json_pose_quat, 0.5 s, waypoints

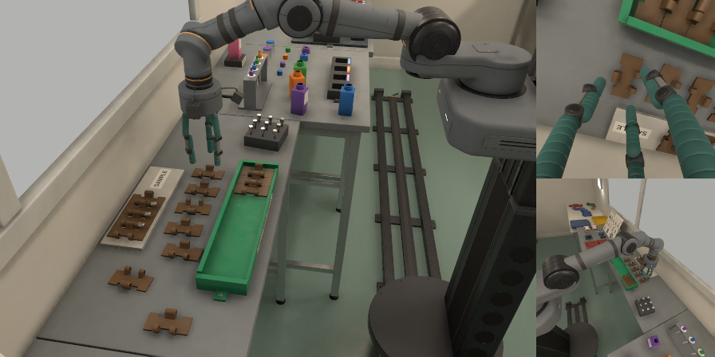R 717 99 61, -1 0 -100, -88 48 1, 59. Base. Camera 388 1060 721, 14 -80 -59, -98 -18 0
{"arm": {"position": [0.717, 0.099, 0.061], "rotation": [0.005, 0.511, -0.860, -0.002], "gripper": 0.059}, "base": [0.000, 0.000, 0.000]}

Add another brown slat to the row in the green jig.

{"arm": {"position": [0.719, 0.100, 0.019], "rotation": [0.001, 0.511, -0.860, 0.000]}}
